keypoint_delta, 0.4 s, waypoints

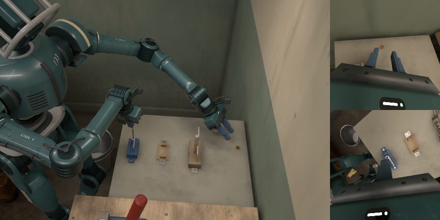R -114 1027 918, 11 97 22, 91 -1 -41, 0. L 283 1097 934, 63 69 -35, -42 -7 -91, 36. Base. Camera 1170, 1 72 70, 100 -2 0

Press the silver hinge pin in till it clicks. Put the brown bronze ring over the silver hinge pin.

L515526500506492498512484495 B500500500
